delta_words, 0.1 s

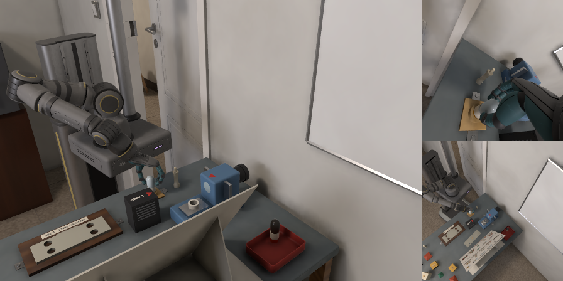R -210 643 941, 0 100 0, 100 0 7, 27, tips 13 20 104, 18 59 105, 3 60 105. Base. Camera 700, -1 47 88, 100 3 0

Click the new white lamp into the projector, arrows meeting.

R left 1 down 5 tipaway 0 close 6t500502501i500496500m500495500 B500500500
